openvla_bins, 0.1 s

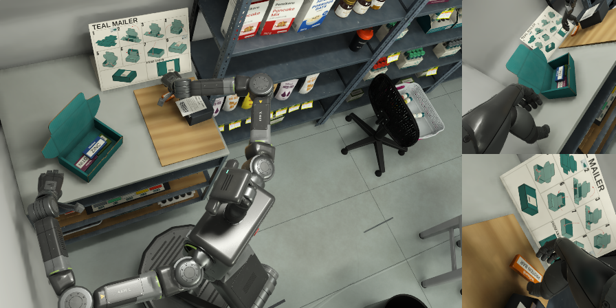R -258 -279 1981, 2 24 97, -62 -76 20, 55, tips 15 12 124, 21 81 126, 4 82 126, -12 83 122, -27 84 109. L -607 122 1594, -29 25 92, -3 96 -27, 43, tips 15 -18 124, 21 -76 125, 4 -76 125, -13 -77 122, -28 -78 109. Base. Camera 2620, 22 -41 -88

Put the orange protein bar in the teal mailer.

126 132 136 128 128 128 145 128 128 128 128 128 128 128 128 128 128 128 128 128 128 128 128 128 128 128 128 128 116 128 128 128 128 128 128 128 128 128 128 128 128 128 128 128 128 128 128
